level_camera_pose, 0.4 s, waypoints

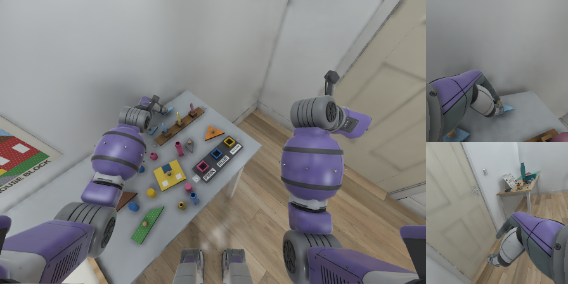R 381 400 328, 38 64 66, 87 0 -50, 26, tips 15 18 124, 15 75 126, 6 44 75, -10 40 66. L -206 546 491, 46 76 46, 71 0 -71, 2, tips 15 -35 125, 16 -59 126, 7 -44 69, -10 -40 61. Base. Head 0 59. Camera 591, 0 86 52, 100 0 0
R595600332538564566587500450026t500500500i500500500m500500500r500500500 L448637373546576546571500429002t500500500i500500500m500500500r500500500 B500500500 E500500

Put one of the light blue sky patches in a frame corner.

Rm499500500 L440626358548576543566500425000t500495499i500504498
